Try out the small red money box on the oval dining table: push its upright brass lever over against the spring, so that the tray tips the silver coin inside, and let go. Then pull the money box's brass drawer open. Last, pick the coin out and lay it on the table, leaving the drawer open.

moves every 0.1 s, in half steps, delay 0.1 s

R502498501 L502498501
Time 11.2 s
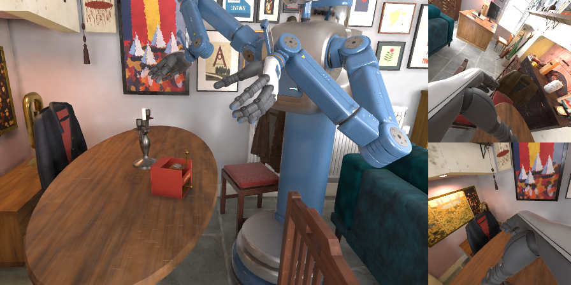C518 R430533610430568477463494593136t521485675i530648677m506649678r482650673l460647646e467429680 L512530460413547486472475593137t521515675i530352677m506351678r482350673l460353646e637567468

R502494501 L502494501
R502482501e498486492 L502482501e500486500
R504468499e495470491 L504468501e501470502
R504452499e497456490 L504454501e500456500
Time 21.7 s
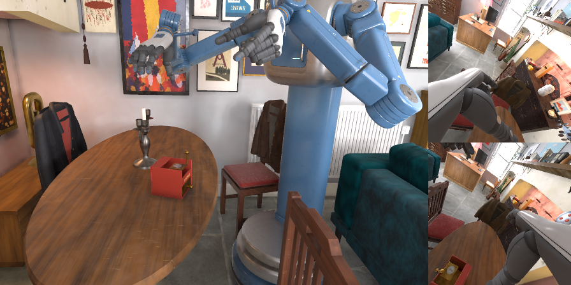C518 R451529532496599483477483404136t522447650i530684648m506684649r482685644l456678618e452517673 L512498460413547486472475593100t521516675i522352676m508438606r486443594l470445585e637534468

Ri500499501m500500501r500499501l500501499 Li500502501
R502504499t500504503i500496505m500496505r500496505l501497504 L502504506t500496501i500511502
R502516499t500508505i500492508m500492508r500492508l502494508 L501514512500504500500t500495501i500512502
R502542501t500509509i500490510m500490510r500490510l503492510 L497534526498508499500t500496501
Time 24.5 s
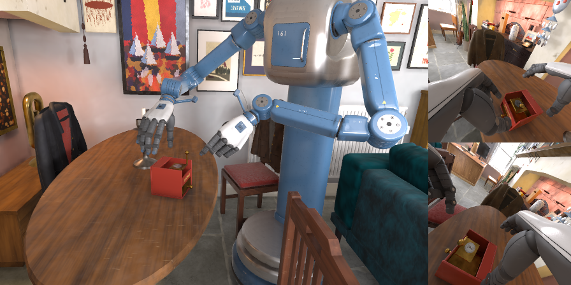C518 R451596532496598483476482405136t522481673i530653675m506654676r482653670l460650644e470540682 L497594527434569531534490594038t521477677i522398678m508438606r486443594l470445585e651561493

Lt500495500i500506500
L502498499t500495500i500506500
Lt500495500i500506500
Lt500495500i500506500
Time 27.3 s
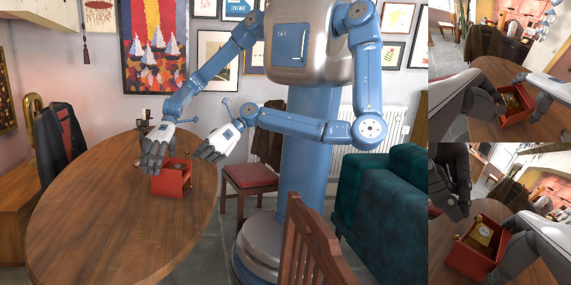C518 R452619534496598483476482404136t522481673i530653675m506654676r482653670l460650644e476547681 L486603533434569531533490594000t522444677i524427678m509438597r486442586l470443578e640566501

R504496499
Lt500497499
hold
R502498499
R501498498
hold
R502496499
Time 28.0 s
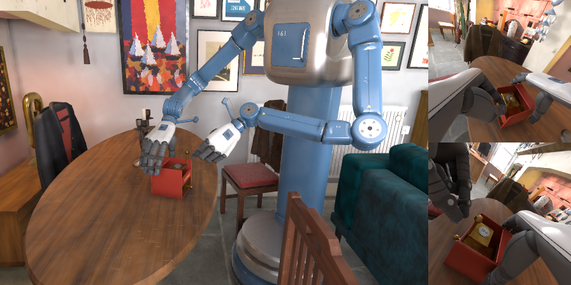C518 R452619533496598483476482405136t522481673i530653675m506654676r482653670l460650644e476547681 L486603533434569531533490594000t521444677i524427678m509438597r486442586l470443578e640566501

hold
hold
Rt500504502i500498502m500497502r500498501l500495503
Rt500506502i500495502m500495502r500496502l500494504
Ri500495503m500494502r500496502
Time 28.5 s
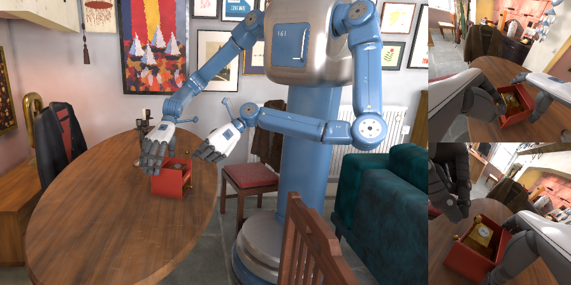C518 R452619533496598483476482405136t522482674i530652675m506652677r482652671l460648645e476547681 L486603533434569531533490594000t521444677i524427678m509438597r486442586l470443578e640566501

Rt500505502i500496502m500494501r500496501
Rt500498499m500495500r500496500l500498501 Li501502499
Ri500502499m500496500r500494500l500496502
Rt500496499m500496500r500494500l500495502
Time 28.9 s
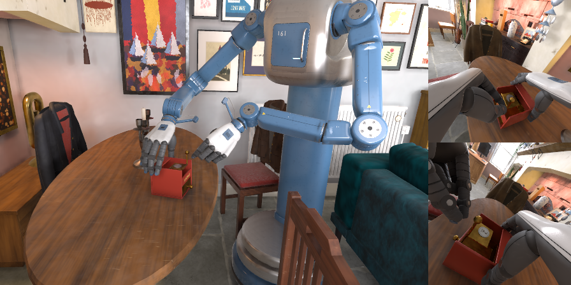C518 R452618533496598483476482405136t522486675i530649677m506645678r482647672l460641649e476547681 L486603533434569531533490594000t521444676i524426678m509438597r486442586l470443578e640566501

Rm500495500r500494500l500495502
Rm500495500r500494500l500495502
Ri500501500m500495500r500494500l500496502
Rm500495500r500494500l499495502
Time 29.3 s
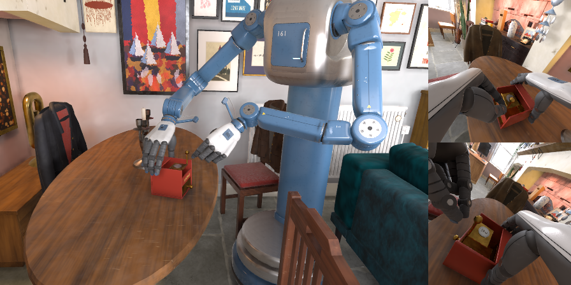C518 R452619533496598483476482405136t522483675i530650676m506640678r483639672l461630654e476547681 L486603533434569531533490594000t521444676i524426678m509438597r486442586l470443578e640566501

Rt500509503i500497501m500498500r500503500l499511495
Rt500520505i500491503m500496501
Rt500529505i500486503m500493500
Rt500526505i500488503m500491500
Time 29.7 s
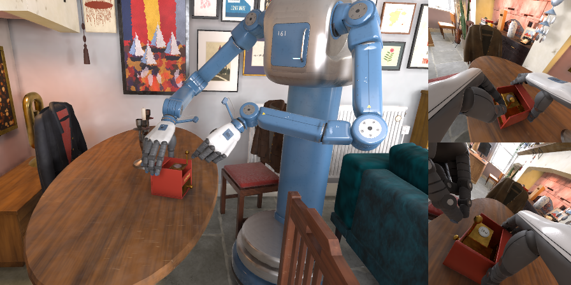C518 R452619534496598483476482404133t522489677i530648677m506639678r482640672l461635652e476547681 L486603533434569531533490594000t521444676i524426678m509438597r486442586l470443578e640566501

Rt500524504i500485505m500486500r500499500l499504498
Rt499521503m500485499r500497500l499503499
Rm500485500
Ri499484504
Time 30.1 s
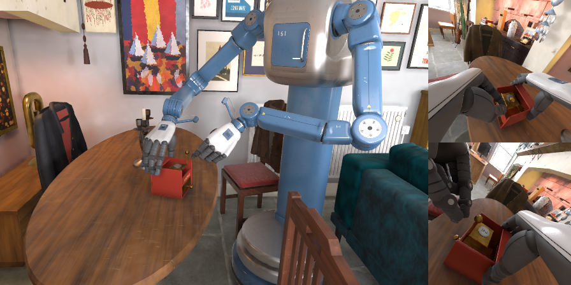C518 R452619534496598482476482405129t522493678i530648677m506639678r483639672l461636651e476547681 L486603533434569531533490594000t521444676i524426678m509438597r486442586l470443578e640566501

L498498501
L488500501e480496497
L476500505e469496501
L465500510e460500506
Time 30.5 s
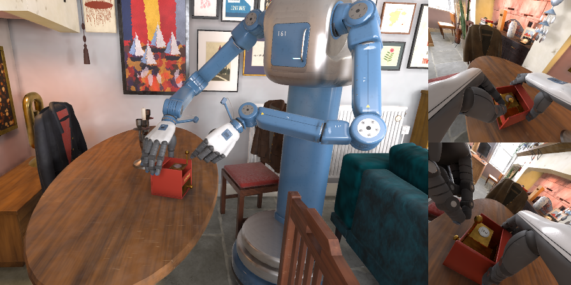C518 R452619534496598482476481405128t522493677i529646677m506638678r482638672l461638651e476547681 L484604533434569530533490594000t521444676i524426678m509438597r486442586l470443578e639566501

L458500514
L455500515
L456502515
L461504516
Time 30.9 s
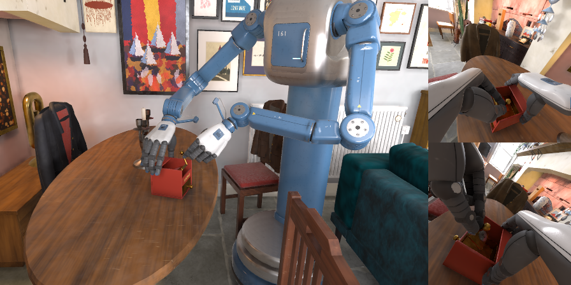C518 R452619533496598482476481405128t521493677i529646677m506638678r482638672l461638651e476547681 L476604536434569530533490594000t521444676i524426678m509438597r486442586l470443578e631566503

L467508514
L474510512e470498511
Rt503522504m500487500 L480508510
L484508509
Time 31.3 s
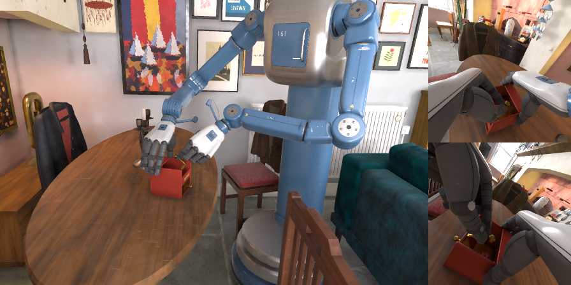C518 R451619534496598482477481405128t519493677i529646678m506638678r482638672l461638651e476547682 L470607537434569530533490594000t521444676i524426678m509438597r486442586l470443578e625567506

L488506508
Rt507523505 L490506509
Rr500497501 Lt500497499
hold
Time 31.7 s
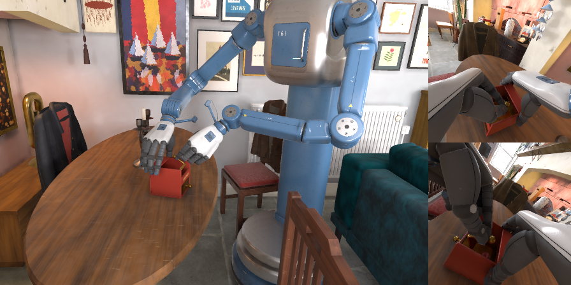C518 R451619534496598482477481404133t516489676i529646677m505639679r482638672l461638651e475546682 L469607537434569530533491594000t521445677i524427677m509438597r486442586l470443578e623567507

Rt510527506i500486504 Lt500497498
L497502509
Rt511527505r500498500 L506494507
L518488503t500497499i500501500
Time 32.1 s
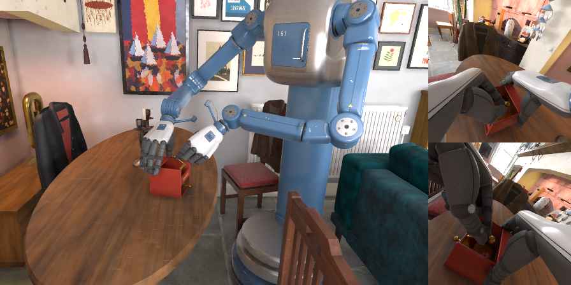C518 R450618534496598482478481404135t517487676i529649677m505639679r482637673l461638651e475546682 L469607537434569530533491594000t521445676i524427678m509438597r486442586l470443578e623567507

L536482496i500501500
Rt509523504i499482504r500501500 L551482489e538494474
L560490484500502500500
L558498485i500502499
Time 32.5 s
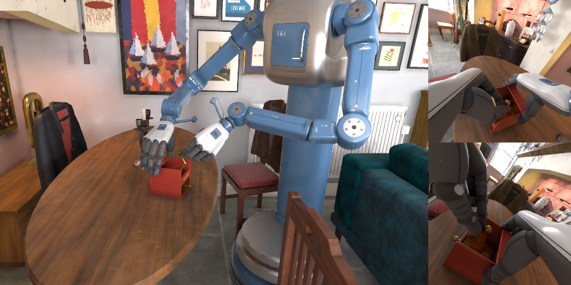C518 R451618534496598481477481404129t522492677i529646678m505637679r482636673l461638651e475546682 L476604536434569530533491594000t521445676i524426678m509438597r486442586l470443578e629567505

Rt506522504i500487503r500498500 L547500488
R508498498 L529498493
Rt503522504 L515498495i501502500
Rt501522504r500501500
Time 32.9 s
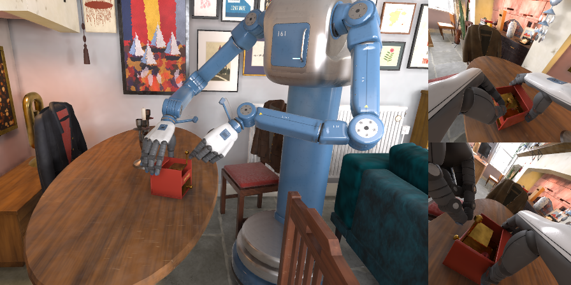C518 R451619534496598482477481405128t525492677i529645678m505637679r482635673l461638651e475547682 L484604533434569530534491594000t521445676i524426678m509438597r486442586l470443578e637566501

hold
R506498498502502499500
L508500498t500498500i500501500
Rt500522504r501499500 L515506494501500496500t500505501i499493501m500500503r500500503l500501502
L525514486500500492500t500514501i497482501m500500507r500502504l501502504e505488482
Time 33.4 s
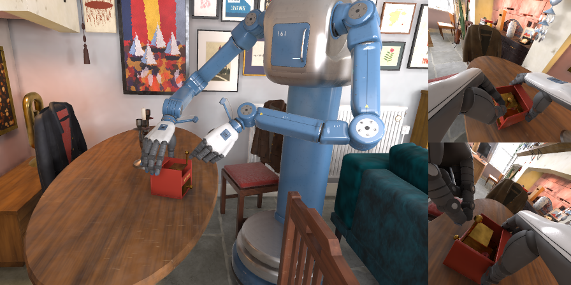C518 R451619534496598482476481405129t524491677i529645678m505638679r482636673l461638651e476547681 L484604533434569531534491594000t521445676i524426679m509438597r486442586l470443578e638566501

L539524478498502486500t500518501i497478501m500500508r500502505l500501506
Rt499523504r500499500 L547538469499504482500t500513500i498484498r500501504l501501503
L541552469498504480500i499492498l500500502
L525562472499502484500r499499502l500500501e498490486
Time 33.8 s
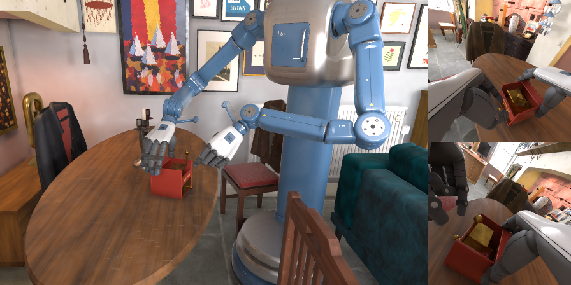C518 R452618533496598482476481405130t524491677i529645678m505638679r482636673l461638651e476547681 L491609530441575531534488593018t521461677i522407679m509438605r486444592l470445584e642564497

L503564482499502490500l500500501e485498498
L490558486e479504506
Rt499522504i501487504m501487500 L488544493499500498500e480506510
L491526497t500499500
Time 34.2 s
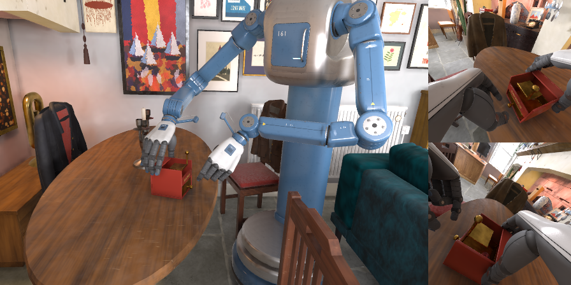C518 R452619533496598482476481405130t523491677i529645678m505638679r482636673l461638651e476547681 L493623525448579531534486593020t521463676i522405678m509438605r486443593l469445585e641563496

hold
Rt498522504i500482505r500501500
hold
hold
